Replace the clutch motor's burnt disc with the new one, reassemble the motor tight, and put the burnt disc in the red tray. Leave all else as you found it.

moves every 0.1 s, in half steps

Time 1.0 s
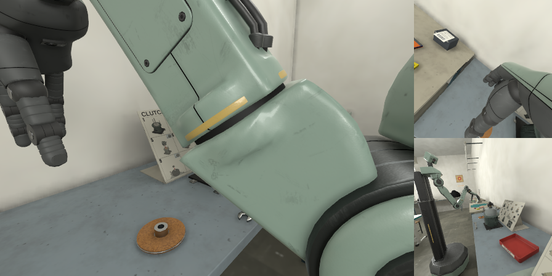C515 R448519309500600500424500565115t519487648i527625649m505626650r484626645e527527277

hold
Rm500498500
Ri497500500m500477498r500488501
Ri495500500m501448482r500451492
Ri493500499m502437455r502431465
Rm502456451r503443438
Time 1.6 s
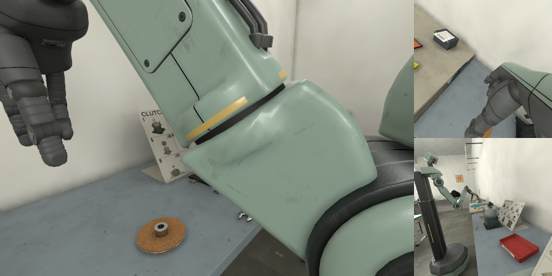C515 R448519309500600500424500565091t519487648i522623649m506570628r483573634e527527277

Rm502482467r504475447
Rm501496487
Rm500499493r500500492
Rm500500494
R500494500
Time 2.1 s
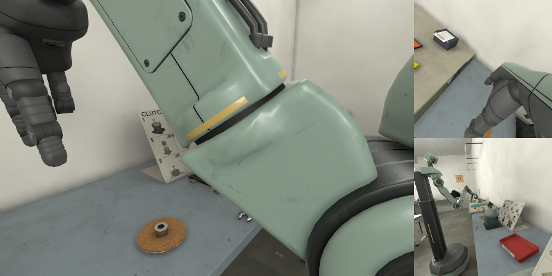C515 R448519309500600500424500565081t520487647i520621650m508553591r487548580e527527277

R500480500e500482500
R500464500e500464500
R500454500e498456500
R502450500e494456501
R500454500e496458501
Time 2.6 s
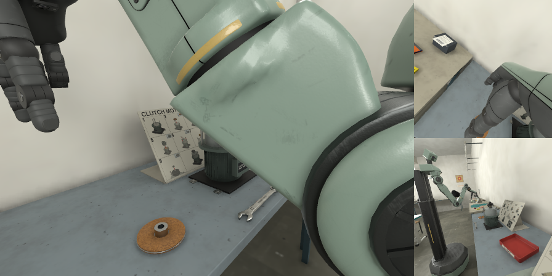C515 R448509309500600500424500565081t520487647i520621650m508553590r487548580e526518278

R500462500e500460500
R500474500e508466497
R500488500e510478497
hold
R500500500
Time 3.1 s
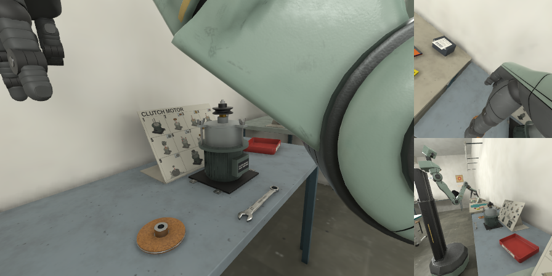C515 R448503309500600500424500565081t520487647i520621650m508553590r487548580e527511277

hold
hold
hold
B500500497
B499500492
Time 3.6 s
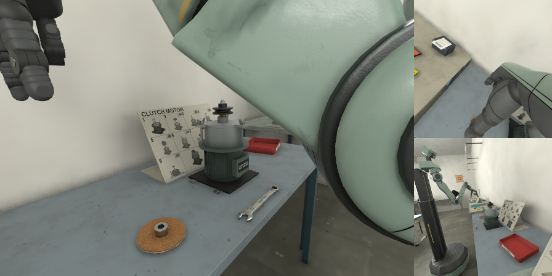C515 R448503310500600500425500566081t520487647i520621650m508553590r487548580e527511278

B498500486
B497500480
B497500475
R502498502 B496500470
B495500465
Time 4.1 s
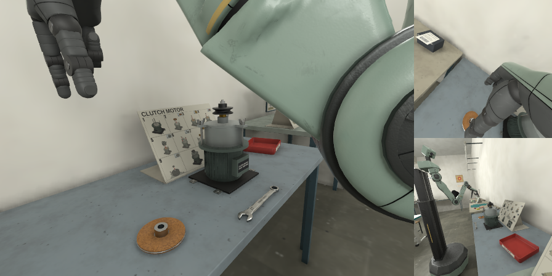C515 R456503321500600500431500572081t520487647i520621650m508553590r487548580e531511281

B494500460
R502500500 B494500456
B494500451
B493500447
B492500444
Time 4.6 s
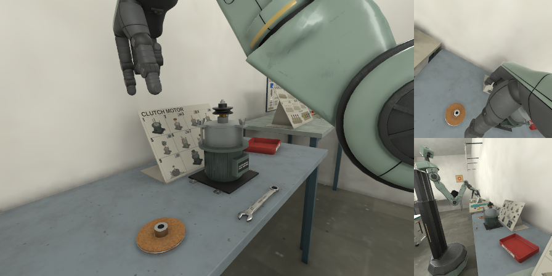C515 R473503341500600500446500584081t520487647i520621650m508553590r487548580e539511288

B492500441
B492500438
B491501436
B490501434
B491501433
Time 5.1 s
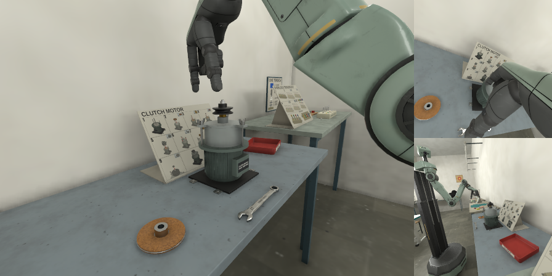C515 R502503362500600500468500595081t520487647i520621650m508553590r487548580e553511295

B491501432
B490501432
B490501432
B491501432
B491501433
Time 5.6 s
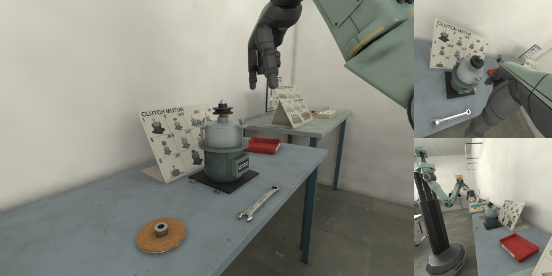C515 R538503377500600500494500600081t520487647i520621650m508553590r487548580e568511298

B491501435
B491501436
B492501439
B492501442
B493501445
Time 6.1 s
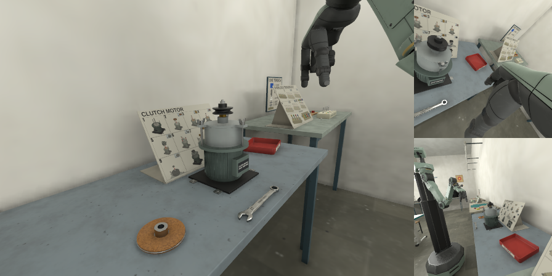C515 R572503381500600500518500598081t520487647i520621650m508553590r487548580e583511297

B493501448
B493501452
B494501456
B495500461
B496500465
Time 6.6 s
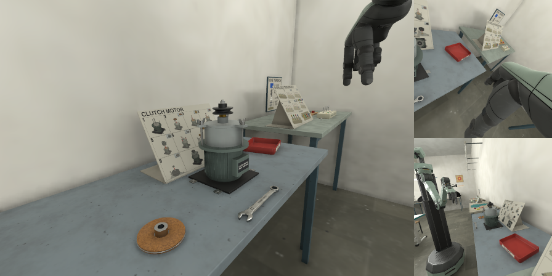C515 R596503379500600500534500594081t520487647i520621650m508553590r487548580e594511294

B496500470
B497500475
R498500500 B497500481
B498500486
R498500500 B499500492
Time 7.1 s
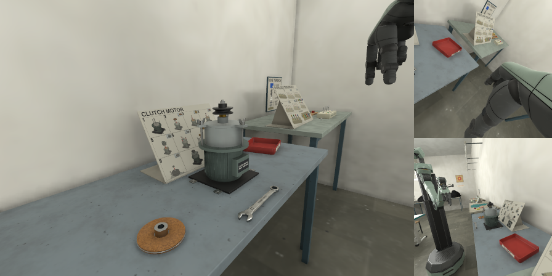C515 R607503377500600500541500591081t520487647i520621650m508553590r487548580e599511292

hold
hold
hold
R472528500502486500500t500501500i499500500
R443556503502474500500t500504501i500497500
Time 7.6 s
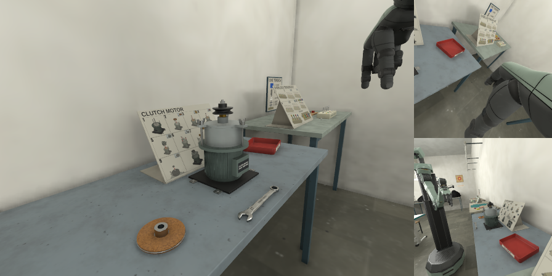C515 R605505377500600500538500593080t520487648i519620650m508553590r487548580e599512290

R433566503502470500500t500507501i500493500
R433566503502468500500t500509501i500491500
R435566504504468502500t500510500i500491500
R435566502504470502500t500510500i500491500
R435566502504470502500t500510500i500490497
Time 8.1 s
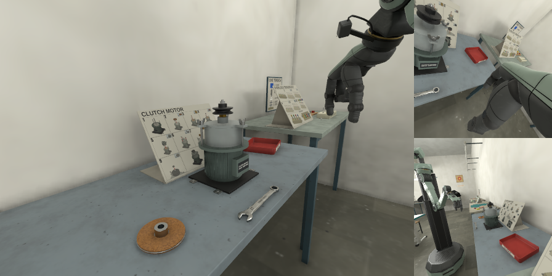C515 R585525378499600502507498600057t520503649i519605650m508553590r487548580e596517277

R435568502504468502500t500510499i500490491
R435568504504468502500t500510495i501490487
R435568504501468504500t500511487i502491484
R437568502501468504500t502511482i503491489
R437568502503470504500t502508486i502491495
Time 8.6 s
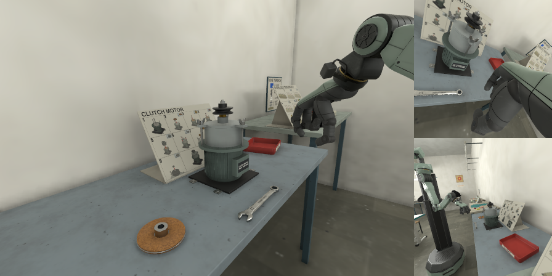C515 R567543379497600503477496597030t522521633i522587630m508553590r487548580e595519271

R437568502503470504500t501507492i500497499
R437568504504468502500t500508498i500496500
R437568504503468504500t499499502
R439568504501470504500t500505500i501491497m500500497r500500497
R439570502501470504500t500501499i500498500m500500501r499500500
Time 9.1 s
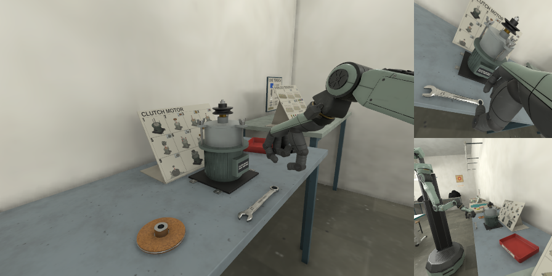C515 R552560381494600503452494588021t521527630i523580630m508553589r487548579e593518272

R441570502501470504500t501504499m500500501r500500501
R447564503503472504500t501507497i501495499m500500499r500500499
R455556502503474504500t501500500i500501501m500500501r500500501
R466548502502480502500t500500501m500500501r500500501
R476538501502486502500t500498501i499504501
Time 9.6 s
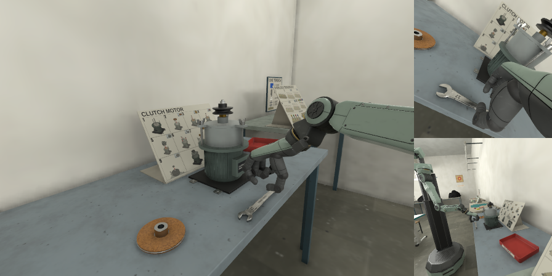C515 R537578381491600502431492572016t522532629i523580631m508552590r486548580e590516279

R484530500500488502500
R492524501500492502500
R496522501502496502500
R498520500
R500512500500498500500
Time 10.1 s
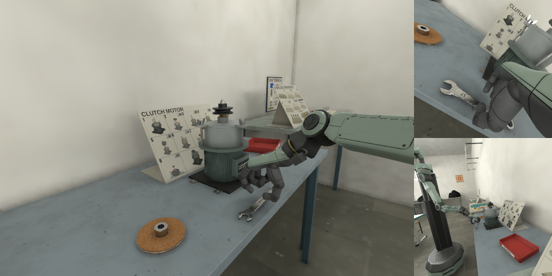C515 R536584381490599502427491568016t523532628i523581630m508552590r487548580e590515282

hold
hold
hold
R504512501
R506524501500502500500
R504524501
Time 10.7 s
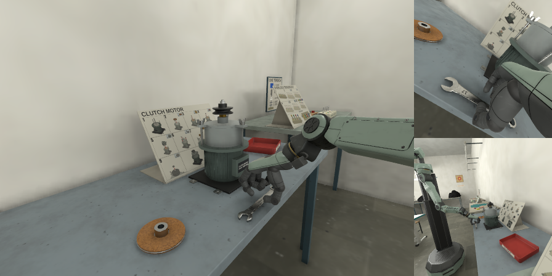C515 R536587382490599502427491568016t523532628i523581630m508552590r487548580e589515283

R502520500
R502516500
R502512500
R500510498
hold
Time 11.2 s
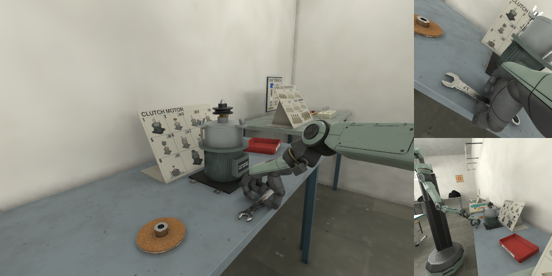C515 R537590382490599502427491568016t523532627i523581630m508552590r487548580e589514283

Rt499499502
hold
hold
R500510498t499499502
R500512500
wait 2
Rt499503501i500497500
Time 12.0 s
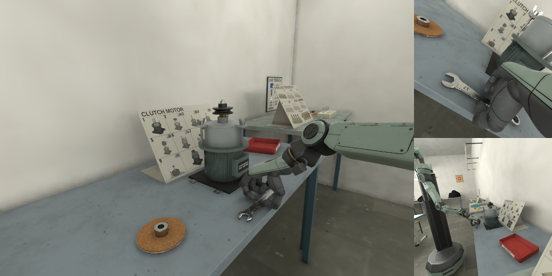C515 R537590382491600502428492568016t523532628i523581630m508552590r487548580e589514284

Rt499504501i500495500
Ri501495500
Rt500503501i501495500
Ri501495500
Rt500502501i500495500
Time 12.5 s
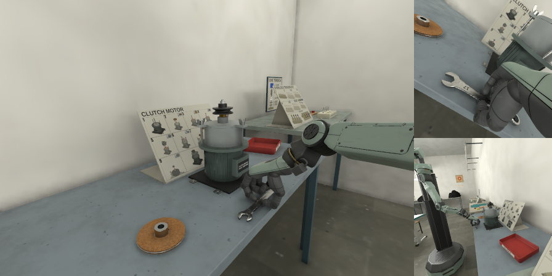C515 R537590382491600502427492568008t522536627i524573631m508552590r487548580e589514284

Rt500497501i500495500
Ri501495500
Ri501495500
Rt500500501i500499499
Rt500503501i500499499m500500497r500500497
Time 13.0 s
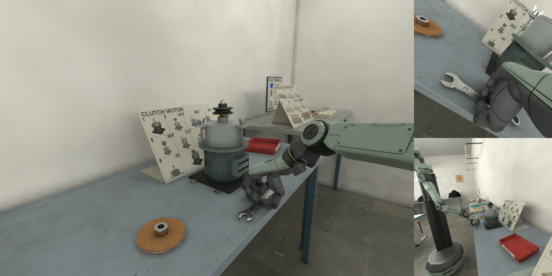C515 R537591382490600502427492568007t523535627i525568630m508552590r487548580e589514284

Rt500504500i500498498m500499496r500500496
Rt500502501
Ri501496499m500500496r500500496
Rm500500496
Rm500500496r500500497
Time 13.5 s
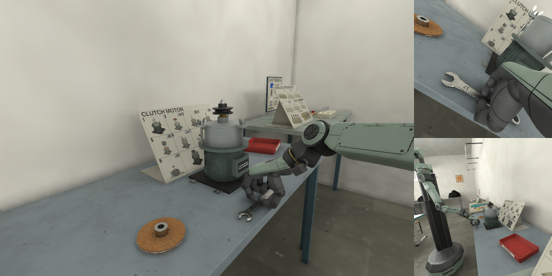C515 R537591382490599502427491568004t523537627i525569631m508552583r487548574e589514284

R498510498i500496498m500500497r500501497
hold
R498504498m500501498r500501498
R498496498
R498484498
